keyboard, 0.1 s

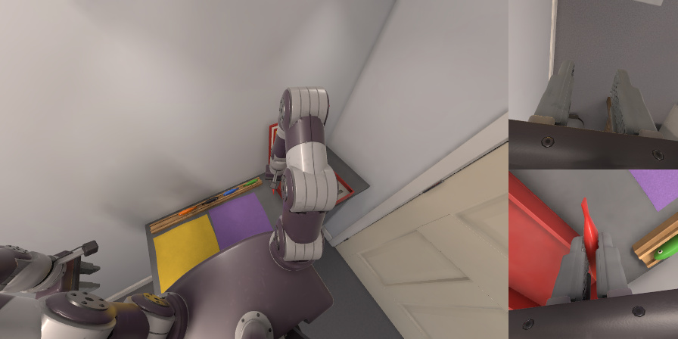R 94 687 420, -2 100 -1, -100 -2 9, 13. L -466 578 39, 1 100 0, 47 -1 -88, 38. Base. Camera 796, 0 80 60, 100 0 0

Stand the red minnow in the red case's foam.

R> d29 f2 w2 e6 x4
